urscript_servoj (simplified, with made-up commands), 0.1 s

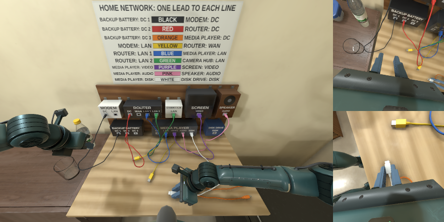R joints 55 41 -96 115 56 -47 -5, 333 -36 15, 6 49 -87, 99 -13 0, 15. L joints 110 82 -115 133 64 -67 57, 415 318 219, 49 0 -87, 2 -100 0, 30. Torso joints 493. Base. Head 0 34. Camera 117 0 589, 83 0 -56, 0 -100 0
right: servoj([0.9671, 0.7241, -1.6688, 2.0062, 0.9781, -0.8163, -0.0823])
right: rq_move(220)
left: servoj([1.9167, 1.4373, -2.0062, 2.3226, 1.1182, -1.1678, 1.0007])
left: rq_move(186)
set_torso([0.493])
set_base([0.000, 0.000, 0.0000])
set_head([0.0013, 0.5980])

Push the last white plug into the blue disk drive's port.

right: servoj([0.9726, 0.7249, -1.6642, 2.0126, 0.9769, -0.8256, -0.0760])
right: rq_move(255)
left: servoj([1.9172, 1.4365, -2.0059, 2.3215, 1.1194, -1.1680, 1.0001])
set_base([0.000, 0.000, 0.0002])
